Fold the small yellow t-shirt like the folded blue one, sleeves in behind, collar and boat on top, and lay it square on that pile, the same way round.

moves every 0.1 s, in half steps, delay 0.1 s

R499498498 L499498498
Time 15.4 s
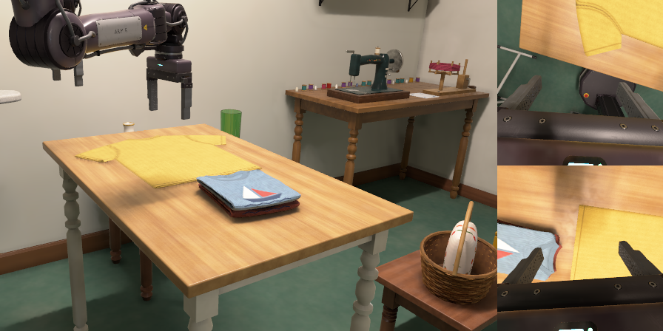C519 R457564522500600500425500566110e423517438 L378557574500600500575500434110e310459568

B502502499
B509507495
R501500497 B517513490
B526519486
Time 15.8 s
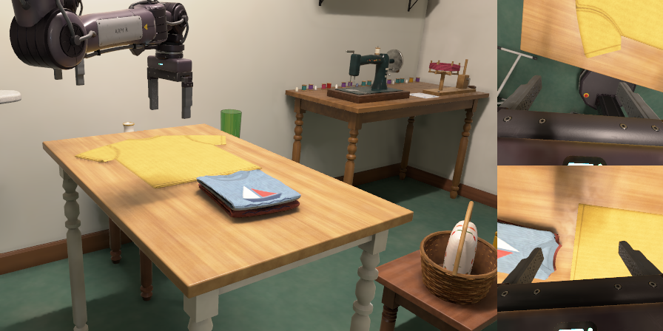C519 R458564524500600500426500567110e423517440 L379556576500600500574500433110e311459570

B533524482
L501502504 B539528479
B543532476
B546534475
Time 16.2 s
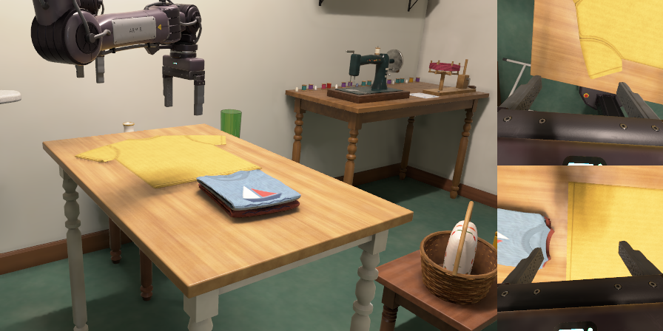C519 R465564538500600500430500571110e425516454 L390557595500600500570500429110e320459590

B546534474
B546533474
B544532475
B541529478
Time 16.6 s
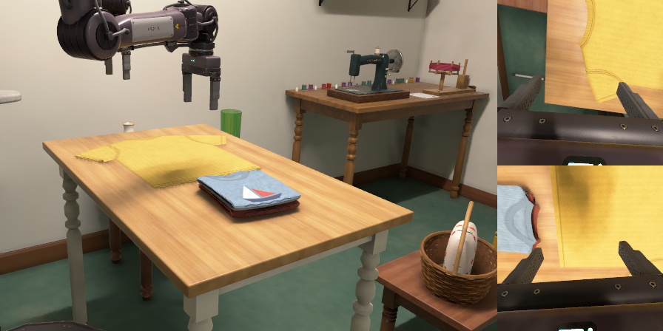C519 R474564555500600500436500576110e428517475 L404557618500600500564500423110e334459618

B535526481
B529521484
B521516488
B513510492
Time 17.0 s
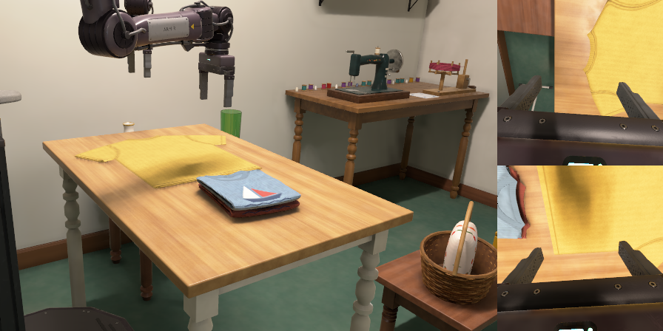C519 R482564567500600499440500580110e431517490 L416557634500600499560500420110e347459640

hold
hold
hold
hold
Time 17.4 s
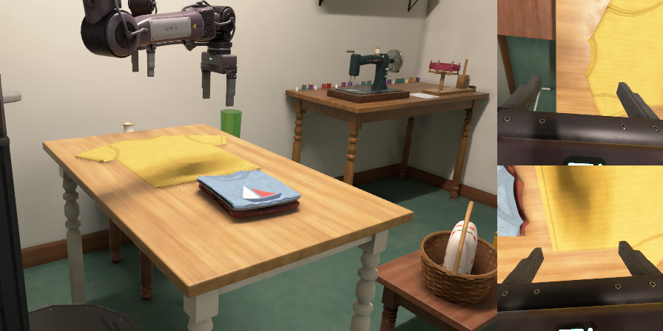C519 R483564568500600500441500581110e432517493 L417557635500600500559500419110e349459644

hold
hold
hold
hold
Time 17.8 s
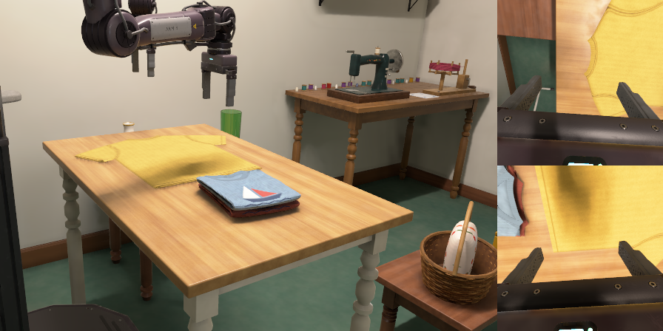C519 R483564569500600500441500581110e432517494 L417557636500600500559500419110e350459644

hold
R499498496
R503496503501498497500
R510490520505492490500
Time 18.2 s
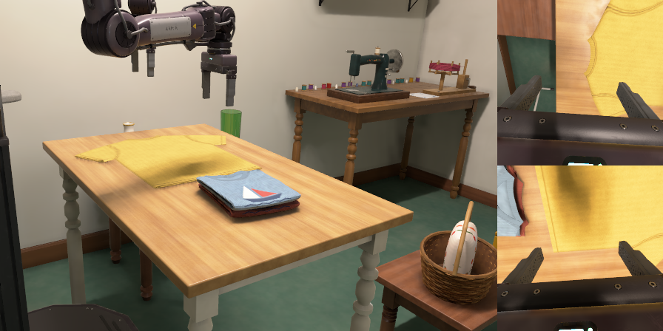C519 R483564569500600500441500580110e432517494 L417557635500600500559500419110e350459644

R522480541509484482500
R530468562513476475500
R530458583519466467500
R525448599523458461500
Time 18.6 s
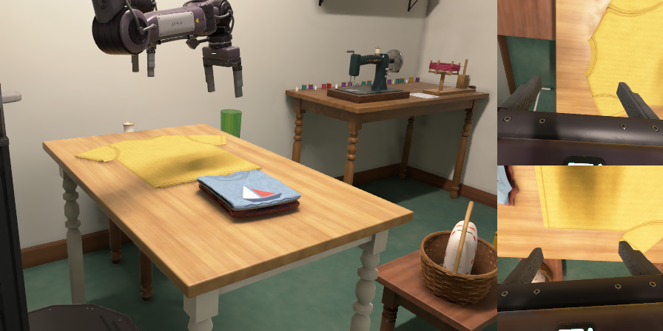C519 R489559580515598509430505571110e437516495 L417557636500600500559500419110e350459644

R514440611525450461500e563478514
R497440616527442460500e573472512
R475448613526434462500e575466512
R454460599521428468500e577458511
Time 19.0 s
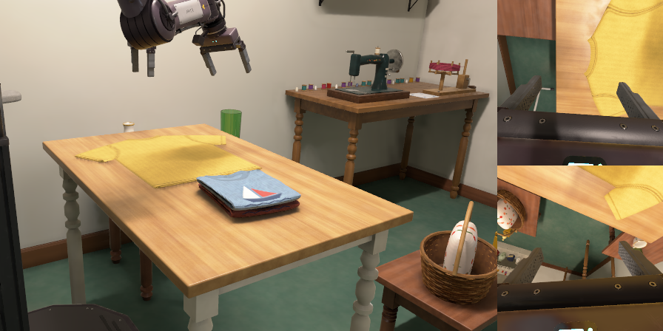C519 R490547606534586537410519539110e451511497 L417557636500600500559500419110e350459644

R434482571513424475500e578450509
R427512536503422482500e577444505
R436538495491426490500e576438503
R456558455479432498500e573432504
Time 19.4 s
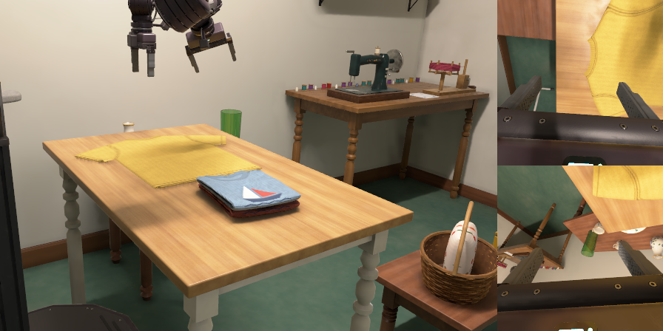C519 R476546619520578559407534486110e468501498 L417557636500600500559500419110e349459644

R490568421469444501500e566426504
R524564398461458502500e559422507
R554550386459472503500e551424509
R574532384459484503500e542426508
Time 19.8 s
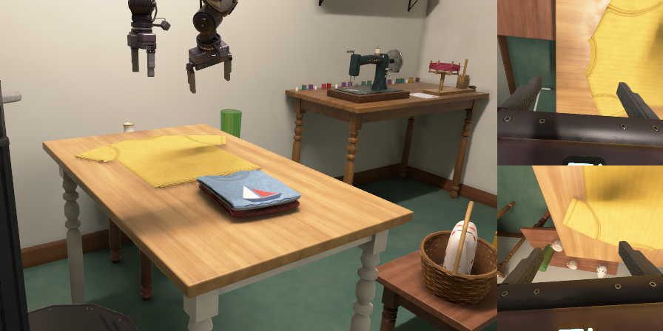C519 R477560602500591542420525445110e483485498 L417557636500600500559500419110e349459644

R586514387460492500500e532432509
R588498394464500499500e526436509
R583488404468504500500e519444508
R573482418474506498500e514452506
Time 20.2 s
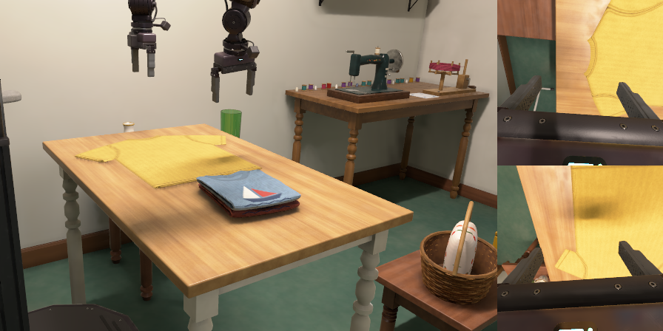C519 R496562578499599515423508437110e491470498 L417557636500600500559500419110e349459644

R557480434480508498500e511460507
R541482451485508499500e505474509
R526486469489504499500e501484508
R510494484
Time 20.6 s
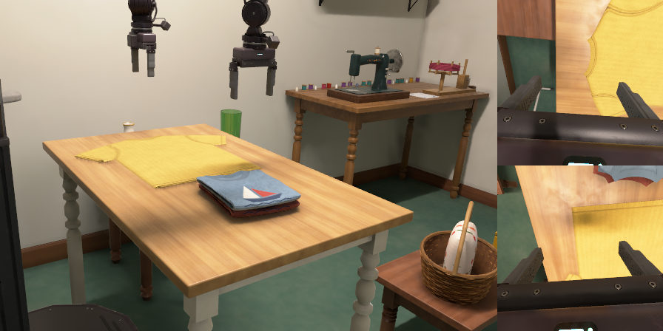C519 R508559566500600501419501441110e494461498 L417557636500600500559500419110e349459644

hold
hold
R499498496
L499498498500500500495
L506498498500504500500
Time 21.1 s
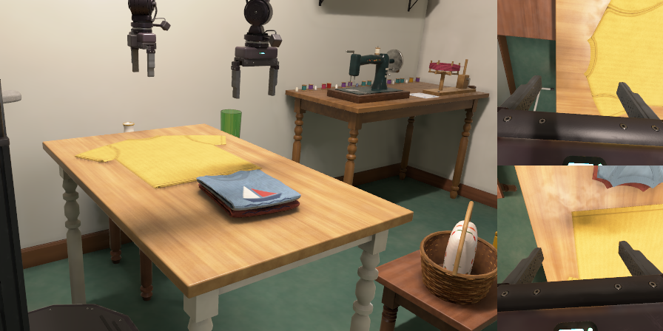C519 R508558565500600500420500441110e494460498 L417557636500600500559500419110e349459644

L516498497500512500491
L522500497500518500500
L527500498500520500495
L531498499500522500500
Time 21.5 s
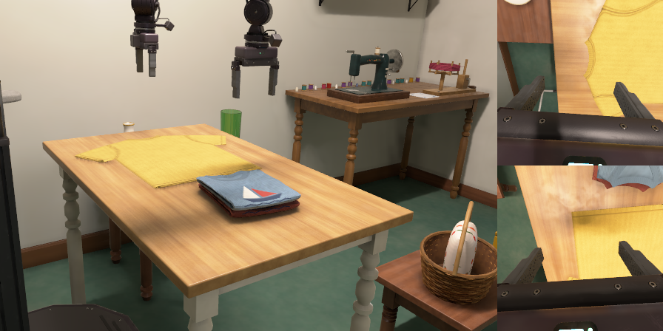C519 R508558565500600500420500441110e494460498 L420557636500600499553500415101e352460644

L535498497502526499496
L537498499502528499500
L539498498500528500495
L542498499500530500500
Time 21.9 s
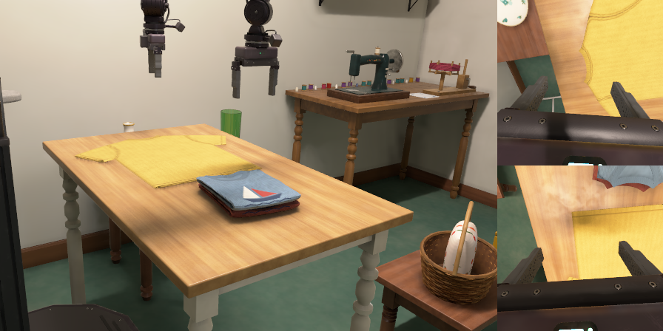C519 R508558565500600500420500441110e494460498 L428557636500600500535500406092e360461644

L542500499500532500496
L544500499500534500500
L546498500502536499496
L548498499502536499500
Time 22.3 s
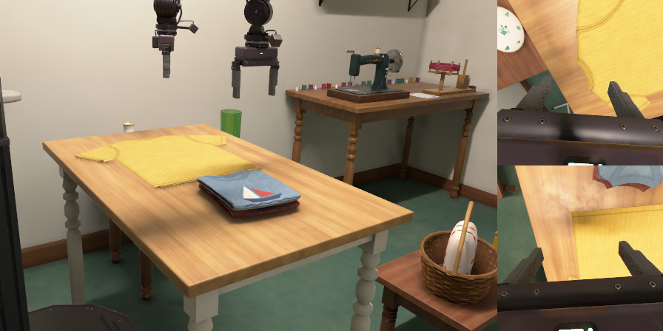C519 R508558565500600500420500441110e494460498 L438557636500600499511499401083e369461643

L548500499500536500495e556494484
L548498499500536500500e562490483
L550498499502536499496
L548498499501536497500
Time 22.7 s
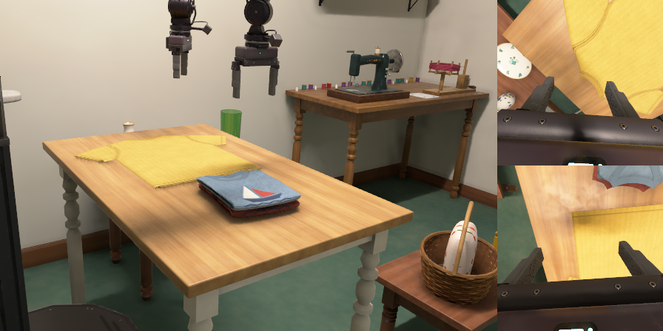C519 R508558565500600500420500441110e494460498 L449557637499600500483500402074e381460640

L546498500499536498496
L544498501500534500500
L546498500502534499495
L544500499502532499500
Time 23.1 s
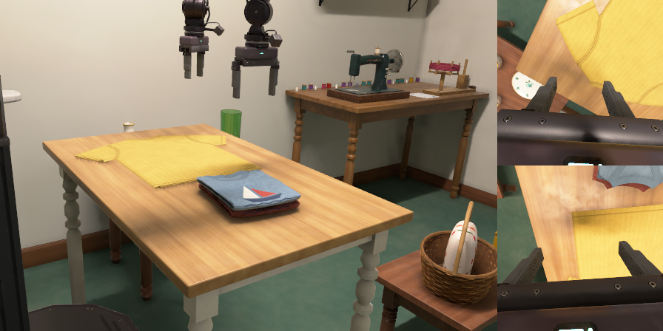C519 R508558565500600500420500441110e494460498 L460558637500600500456500410066e392459635

L539500498500530500496
L537498499500530500500
L535498499500528500495
L532498500502524499500
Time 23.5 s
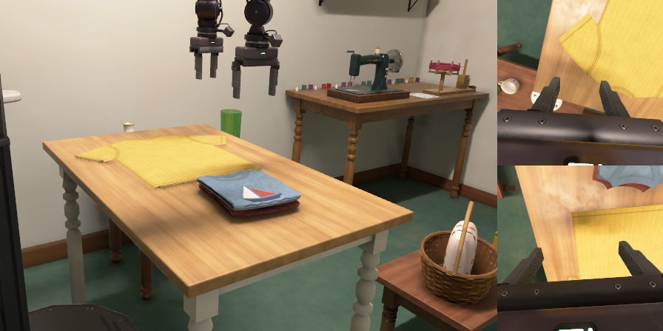C519 R509558564500600500420500441110e494460498 L470558638500600500435500424057e402459628

L527498500502522499496
L523498499500520500500
L520498498499518498500
L511498496499512498500
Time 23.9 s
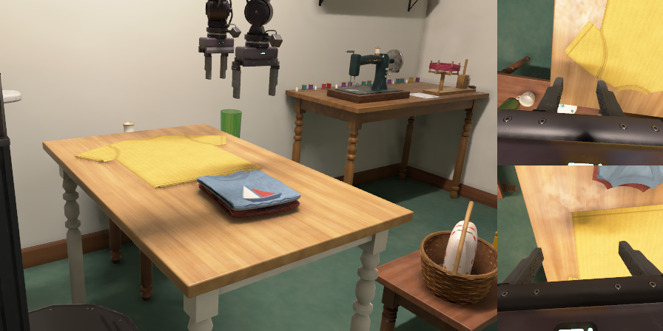C519 R509558564500600500420500441110e494460498 L477558638499600500423500436048e411459620

L501498497500506500500
hold
hold
hold
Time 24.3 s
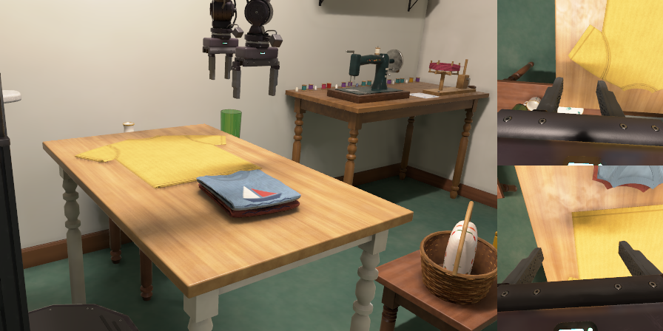C519 R509558564500600500420500441110e494460498 L480558638500600500419500441048e414460615

hold
R497500499
R497506499 L491504497
R496516499e497520509 L491516497e504520492
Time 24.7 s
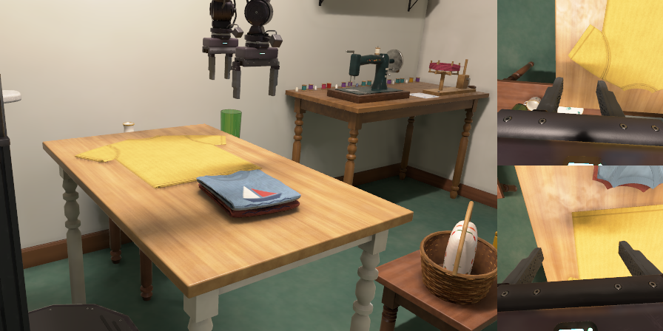C519 R509559564500600500419500441110e494460498 L480558638500600500419500441048e414460616

R496528499e498534507 L492528496e506536492
R497538499e498544507 L493538498e507546489
R499546498e497548509 L495546497e510552484
R497554499e495552510 L495552497e510556480
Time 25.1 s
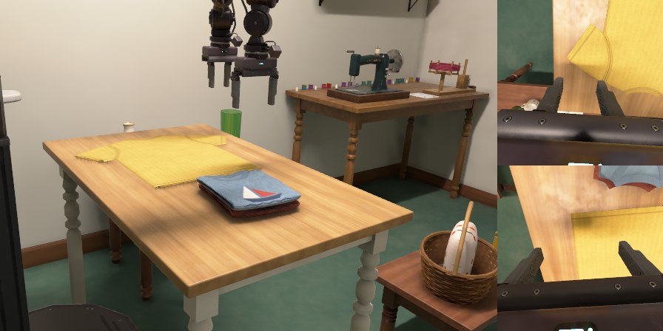C519 R508566564500600500419500441110e494466498 L480566638500600500419500441048e414466616

R497550499e495550510 L492548496e509554482
R497542499e497544509 L492540496e507550487
R497536499e498542507 L492536496e505546490
R496540499e498546507 L492540496e507548487
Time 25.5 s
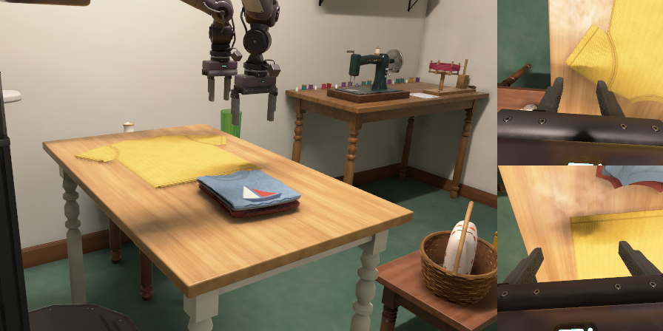C519 R509577564500600500420500441110e494477498 L480576638500600500419500441048e415477615

R497544499e497546509 L492544496e508552487
R497542499e497546509 L492540496e505550490
R497542499e496546508 L493540498e507550489
R497540499e498546507 L493540498e507548489
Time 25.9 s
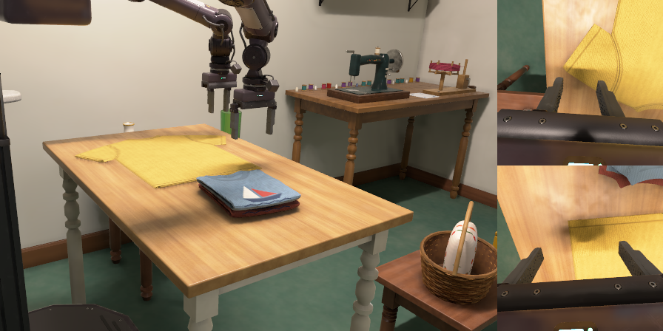C519 R508587565500600500420500441110e494487498 L480587638500600500419500441048e415487615

R497542499e498546507 L492542496e505548490
R497540499e498544507 L492540496e505548490
R497534499e498542507 L492534496e505544494
R497524499e499534504 L493522498e501536497
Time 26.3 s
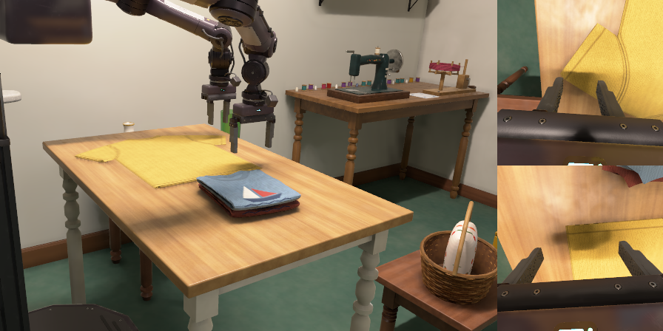C519 R508597564500600500420500441110e494497498 L480597638500600500419500441048e415497615

R497512499 L493510498
L493502498
hold
hold
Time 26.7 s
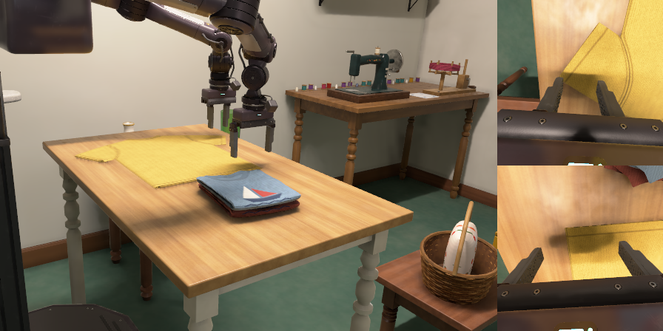C519 R508599565500600500419500441110e494501498 L480599638500600500419500441048e414501616

hold
hold
R497502499500500500475 L493500498
R499504498500500500460 L493504498
R499506498500500500460 L493506498
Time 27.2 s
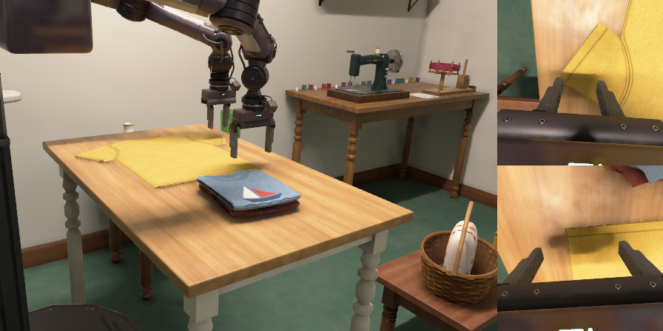C519 R508600564500600500420500441110e494501498 L480599638500600500419500441048e414501615

R497508499500502500460 L493508498
R497510497 L491510497
R499510496500500500460 L491510497
R499508496500500500460 L491508499
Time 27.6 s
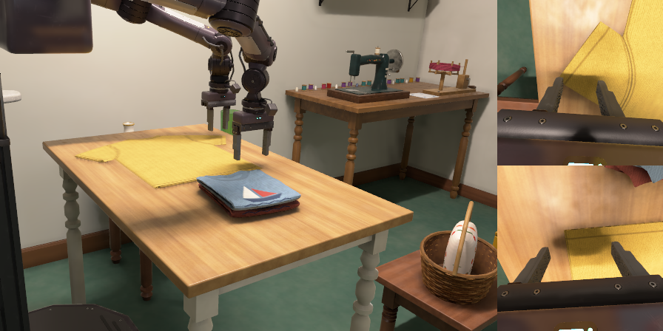C519 R509602564500600500419500441082e493502498 L480602639500600500419500441048e415502614

R497508499500500500473 L493506498
R497508499 L491506499
R499506498 L491506497
R499510498 L491510497
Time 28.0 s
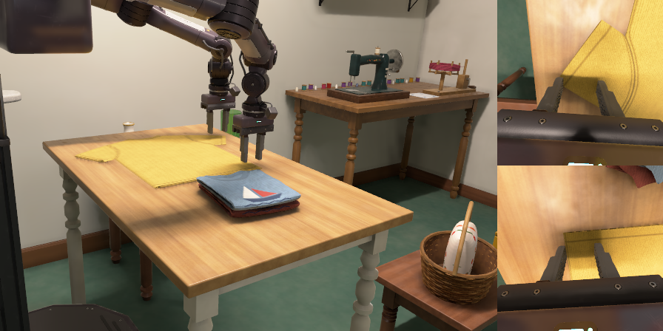C519 R509604564499600500419499441040e493503499 L479604639500600500419500441048e416504612

R497514499 L492512496
R497514499 L492512496
R497512499 L492510496
R497508499 L492506494
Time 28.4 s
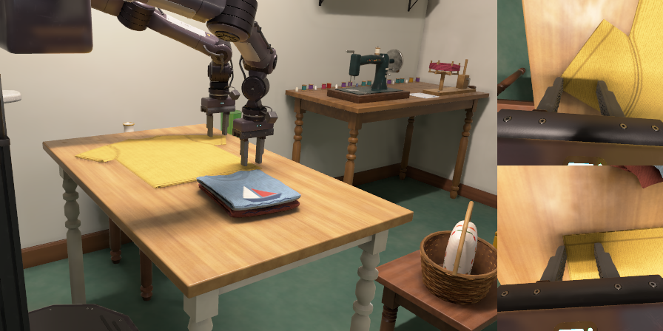C519 R509607564500600500419499441040e492505500 L479607639500600500419500441048e418507607

R497506499 L492502496e497500503
R497504499 L491502497e496498508
R496502499 L489502497e498502501
Le499506496
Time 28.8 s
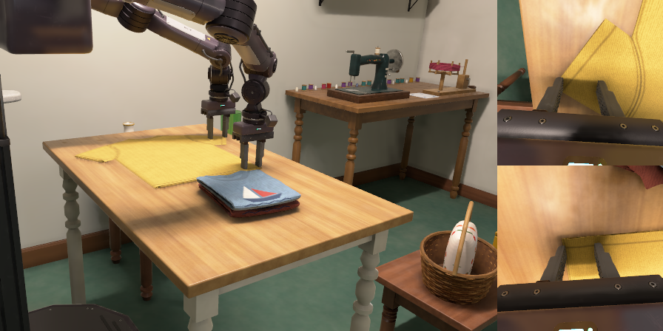C519 R509609564500600500419499441040e492506500 L480609639500600500419500441048e418508607

hold
hold
hold
R498502501502500499496 L491502497500498500495
R497504499502500499491 L489502497500498500490
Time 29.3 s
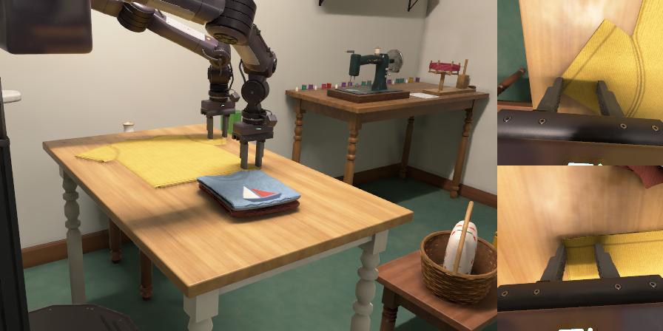C519 R509609564500600500419499441040e492506500 L480609639500600500419500441048e418508607

L488502495
R495504497500500500490 L487502493500500500490
R495504497500500500494 L487502493500500500495
R495504497499500498494 L486502494500500500490
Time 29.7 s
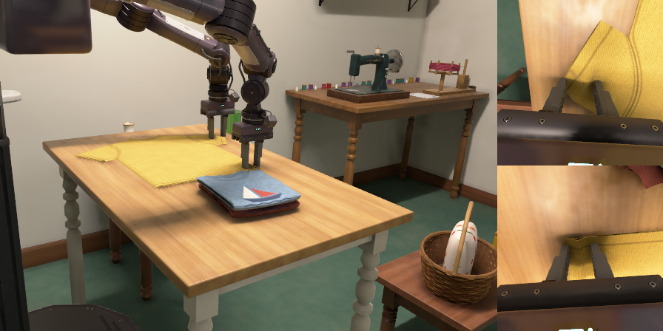C519 R508609564500600500419500441030e492506500 L479609639501600500420501440038e417507609

R494504495 L485502492
R494504495500500500496 L487502493500500500496
R494504495 L487502493
R494504495500500500496 L487502493501500502495
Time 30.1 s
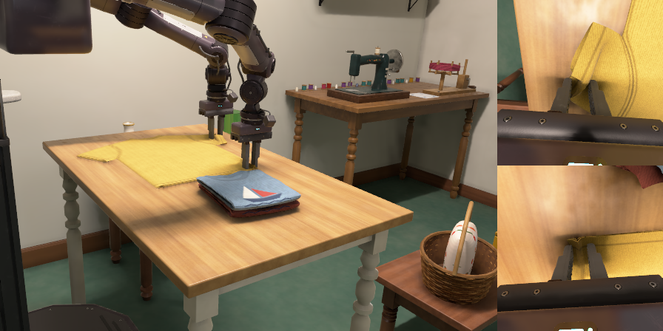C519 R508609563500600500419500441020e492506499 L478609638501600500420501440024e414506613

R494504494 L487502493
R494504495500500500496 L489502493500500500495
R494504494 L487502493
R494504494500500500497 L487502493498500501496
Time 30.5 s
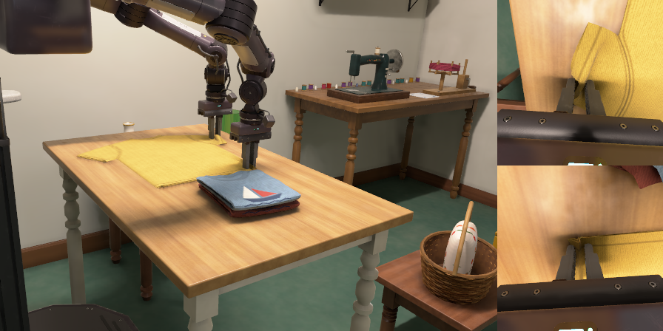C519 R507609563500600500419500441012e492506498 L477609637501600501420501440014e413505615

R494504494
R494504495500500500497 L490502495500500500497
R492504494 L487502493
L487502493501502502495
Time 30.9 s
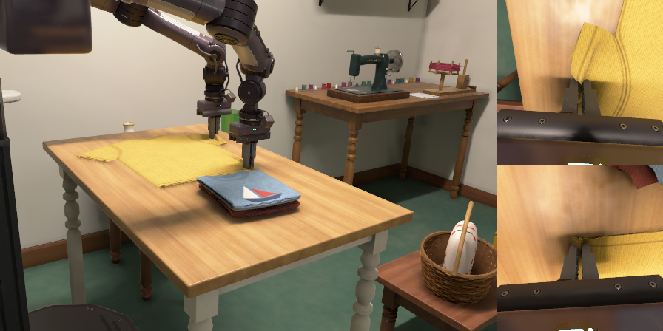C519 R506609562500600500419500441005e493506497 L476609637501600500420501440005e412504617

R494504494 L489502493
R494504494 L490502495500500500500
R494504494 L490502495
R494504494 L490502495
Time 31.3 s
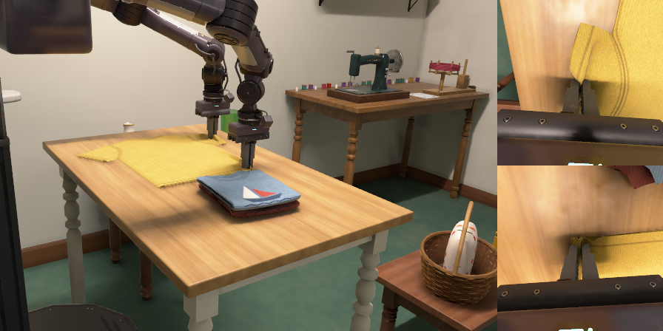C519 R506609562500600500419500441005e493506497 L475609636501600501419501441003e411504619

R494504494
hold
hold
R496498495 L492492496
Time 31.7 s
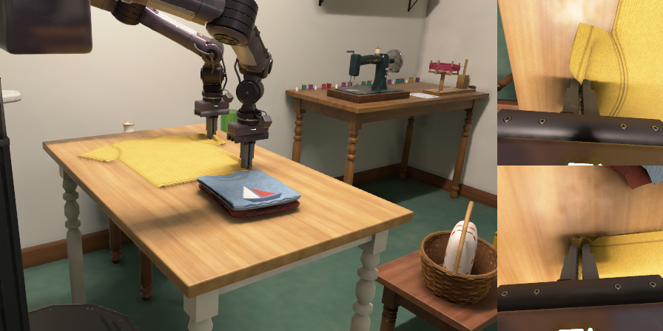C519 R505609562500600500419500441005e493506496 L475609636501600500419501441003e410504620

R496494495 L492480496
R497492497 L495474497
R497490499 L492474496
R497490497501500497500 L489474493501500497500
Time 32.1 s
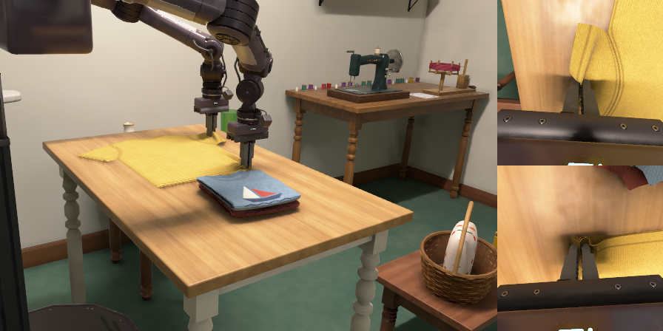C519 R505608561500600500419500441005e493506496 L474606635500600500419501441003e408501622

R495490497505500494500 L490472495503500495500
R495492497506500492500 L487472493504500492500
R497492497505500490500 L486472490506500492500
R494492495507500489500 L484472488508500491500
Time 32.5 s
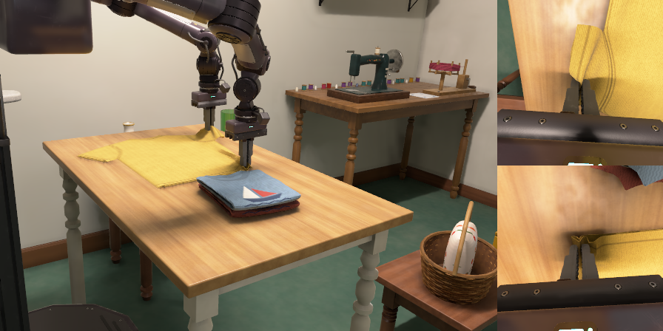C519 R505606561503600503419504441005e494505492 L472600634504600503419505441003e403497628

R494490495508500491500 L481470487507500489500
R494490495508500491500 L481470485507500489500
R492490496507500489500 L478472484507500489500
R492492494507500489500 L476474483507500489500
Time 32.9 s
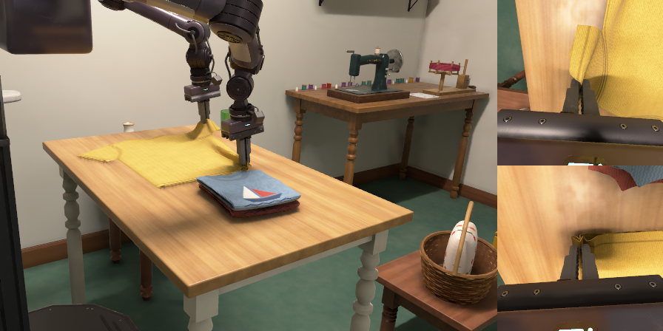C519 R504605560511599508420513442005e495504487 L469594631511599508420514442003e394494635

R491492492509500489500 L473476481507500489500
R491492492509500489500 L470478478509500489500
R489492493507500489500 L467480477509500489500
R489492493508500487500 L465482475507500489500
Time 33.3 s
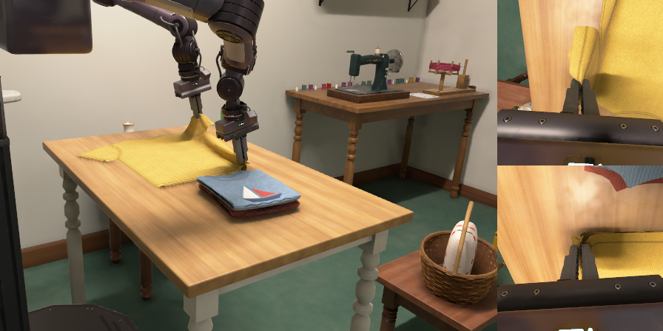C519 R502603559519597514422524443005e495504481 L463588627520597514422524443003e385491640

R491494492508500487500 L465486475507500489500
R489494493509500489500e500496485 L464488474509500489500
R489494491509500489500 L464492474509500489500
R489496493509500489500 L464496474509500489500
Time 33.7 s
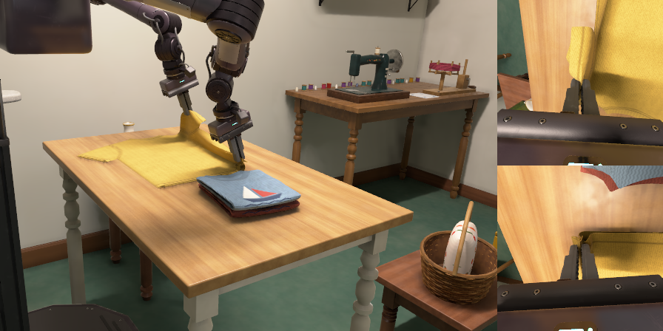C519 R500602558528594520424534445005e495503477 L456585622528594520424535445003e377491643

R489498491509500489500 L462500472509500489500
R489498493509500489500 L462504474508500487500
R489498493508500487500 L465506475508500487500
R489500493508500487500 L467510475509500489500
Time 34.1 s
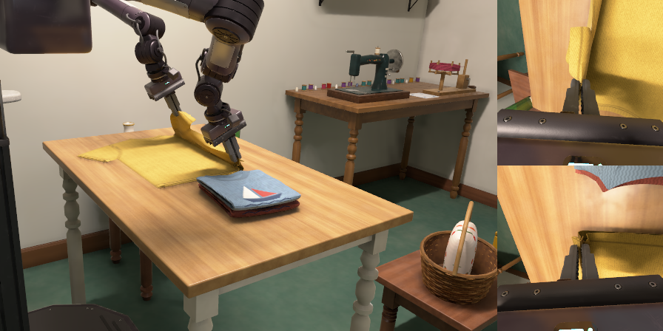C519 R498601556536589527428545447005e495504472 L448585616536589527428545447003e371492644

R491500492509500489500 L469512476509500489500e490510501
R491500492507500489500 L472516477509500489500e490510503
R492502494507500489500 L472518479507500489500e487512500
R492504496509500489500 L473520481507500489500e492508501
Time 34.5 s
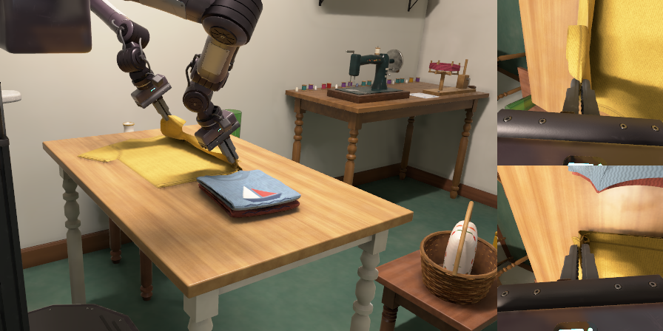C519 R496601555544584532432554450005e494504469 L441588611544584532432555451003e368495644

R492502496509500489500 L478520484507500489500
R494502495507500489500 L480522483507500489500
R494504495508500491500 L483522486507500489500
R494504495508500491500 L486522490507500489500
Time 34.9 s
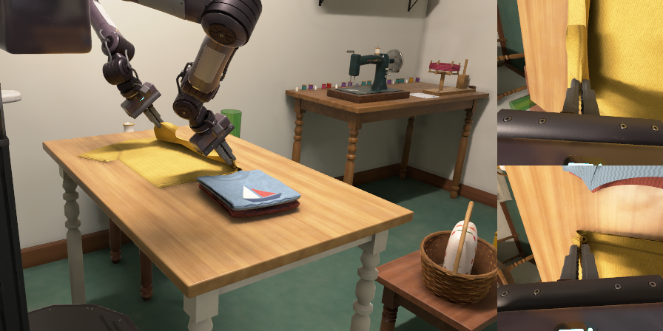C519 R495602554550578537437562454005e494504468 L436593607550578537437562453003e368496644

R497504497507500489500 L491522490507500489500e553496487
R496504499506500492500 L494520489506502492500e508530493
R496502499505500494500 L492516494502500493500e476554497
R496500499503500495500e499504504 L492514501504500492500e473558494
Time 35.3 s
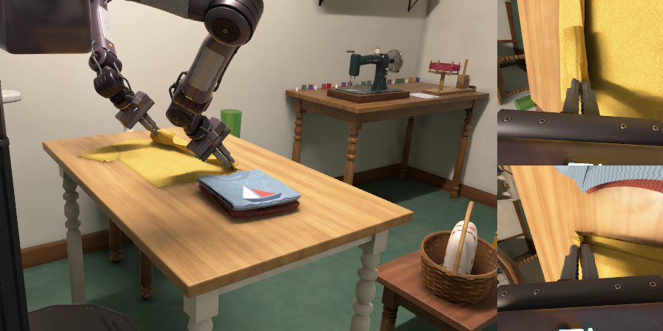C519 R494604553555573540441568457004e495504471 L434598605555573541441568457003e376497642

R497502497e497510497 L492514501e487546492
R499506496501500497500e496512495 L495518497e498530492
R501504497e496512493 L501518496e500522494
R499504498e496510493 L499518498e496522495
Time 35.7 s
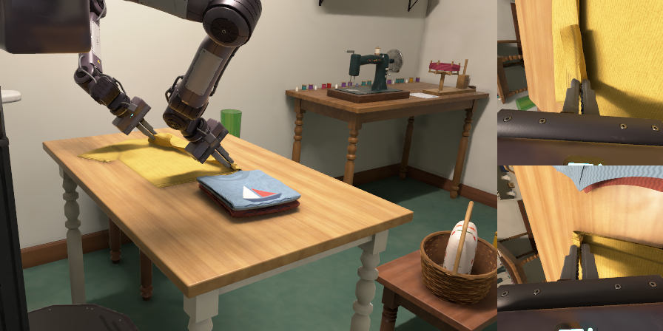C519 R494604553557571541443571458004e494505471 L432602605557571542443571459003e373506641

Re497508497 L497512499
R497500499
hold
hold
